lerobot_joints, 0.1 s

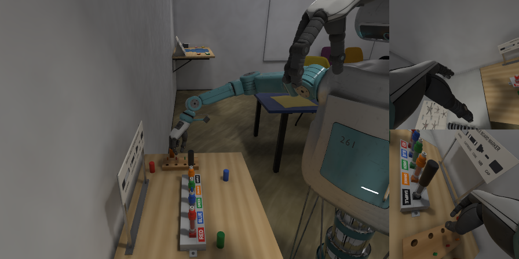R joints -26 76 18 80 103 -43 -37, 394 -594 907, 0 1 -100, 98 18 0, 7, tips 15 31 124, 16 62 125, 7 44 74. L joints 123 7 -60 75 72 -115 61, 472 27 1383, 0 0 -100, -100 0 0, 96, tips 15 12 123, 21 -106 124, 4 -106 125. Torso joints 351. Base. Camera 834 252 1465, -48 -77 -43, -85 53 -1
{"right_j1.pos": -26.0, "right_j2.pos": 75.8, "right_j3.pos": 18.4, "right_j4.pos": 80.3, "right_j5.pos": 102.5, "right_j6.pos": -42.7, "right_j7.pos": -37.2, "right_grip.pos": 7, "right_thumb_x.pos": 15.4, "right_thumb_y.pos": 31.4, "right_thumb_z.pos": 124.1, "right_index_x.pos": 15.6, "right_index_y.pos": 62.4, "right_index_z.pos": 125.0, "right_middle_x.pos": 6.5, "right_middle_y.pos": 43.5, "right_middle_z.pos": 74.4, "left_j1.pos": 122.8, "left_j2.pos": 7.3, "left_j3.pos": -59.7, "left_j4.pos": 75.1, "left_j5.pos": 72.0, "left_j6.pos": -114.8, "left_j7.pos": 61.2, "left_grip.pos": 100, "left_thumb_x.pos": 15.2, "left_thumb_y.pos": 12.0, "left_thumb_z.pos": 123.1, "left_index_x.pos": 21.2, "left_index_y.pos": -105.7, "left_index_z.pos": 124.2, "left_middle_x.pos": 4.1, "left_middle_y.pos": -106.2, "left_middle_z.pos": 125.3, "t1.pos": 350.7, "forward.pos": 0.0, "left.pos": 0.0, "turn_left.pos": 0.0}

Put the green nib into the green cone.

{"right_j1.pos": -26.7, "right_j2.pos": 71.5, "right_j3.pos": 20.5, "right_j4.pos": 73.6, "right_j5.pos": 105.4, "right_j6.pos": -44.4, "right_j7.pos": -47.0, "right_grip.pos": 7, "right_thumb_x.pos": 15.2, "right_thumb_y.pos": 30.7, "right_thumb_z.pos": 124.5, "right_index_x.pos": 15.6, "right_index_y.pos": 62.3, "right_index_z.pos": 125.0, "right_middle_x.pos": 6.5, "right_middle_y.pos": 43.7, "right_middle_z.pos": 74.4, "left_j1.pos": 122.9, "left_j2.pos": 7.3, "left_j3.pos": -59.8, "left_j4.pos": 75.0, "left_j5.pos": 72.0, "left_j6.pos": -114.8, "left_j7.pos": 61.2, "left_grip.pos": 100, "left_thumb_x.pos": 15.2, "left_thumb_y.pos": 12.0, "left_thumb_z.pos": 123.1, "left_index_x.pos": 21.2, "left_index_y.pos": -105.7, "left_index_z.pos": 124.2, "left_middle_x.pos": 4.1, "left_middle_y.pos": -106.2, "left_middle_z.pos": 125.3, "t1.pos": 350.5, "forward.pos": -0.2, "left.pos": -0.1, "turn_left.pos": 0.0}
